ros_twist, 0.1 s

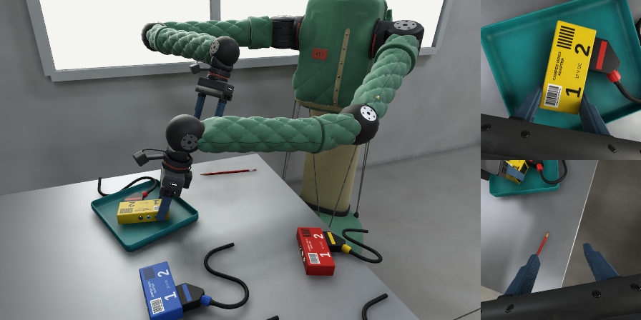R 750 -203 153, 41 -7 -91, -19 -98 -1, 70. L 1038 -145 24, 21 -27 -94, -78 -63 1, 54. Camera 1555 358 524, -78 -43 -46, -49 87 2

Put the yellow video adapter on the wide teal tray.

right_twist: {linear: {x: 0.000, y: 0.000, z: 0.000}, angular: {x: 0.00, y: 0.00, z: 0.00}}
right_gripper: {position: 0.070}
left_twist: {linear: {x: 0.000, y: 0.000, z: 0.000}, angular: {x: 0.00, y: 0.00, z: 0.00}}
left_gripper: {position: 0.067}
